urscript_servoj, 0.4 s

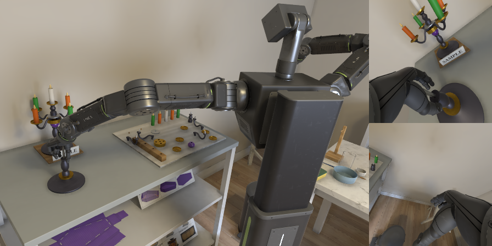R joints -10 128 16 118 99 -47 46, 482 -300 1184, 0 0 -100, 100 0 0, 81, tips 13 -10 103, 18 89 104, 3 90 105, -11 90 102, -24 88 86. L joints 68 114 -107 73 117 -21 -7, 197 773 934, 0 0 -100, -69 -72 0, 39, tips 13 -13 105, 20 -64 105, 5 -65 105, -8 -34 55, -18 -33 50. Torso joints 768. Base. Camera -803 595 1543, 87 -25 -42, -24 -97 9
servoj([-0.1659, 2.2354, 0.2723, 2.0656, 1.7257, -0.8123, 0.7979]) # right
rq_move(0) # right
set_thumb([0.013, -0.010, 0.103]) # right
set_index([0.018, 0.089, 0.104]) # right
set_middle([0.003, 0.090, 0.105]) # right
set_ring([-0.011, 0.090, 0.102]) # right
set_little([-0.024, 0.088, 0.086]) # right
servoj([1.1840, 1.9846, -1.8741, 1.2678, 2.0477, -0.3660, -0.1216]) # left
rq_move(133) # left
set_thumb([0.013, -0.013, 0.105]) # left
set_index([0.020, -0.064, 0.105]) # left
set_middle([0.005, -0.065, 0.105]) # left
set_ring([-0.008, -0.034, 0.055]) # left
set_little([-0.018, -0.033, 0.050]) # left
set_torso([0.768])
set_base([0.000, 0.000, 0.0000])

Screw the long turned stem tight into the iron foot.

servoj([1.0216, 1.9882, -1.8047, 1.3229, 1.9669, -0.2921, 0.0860]) # left
set_thumb([0.013, -0.014, 0.105]) # left
set_little([-0.018, -0.033, 0.049]) # left
set_base([0.000, 0.000, 0.0002])
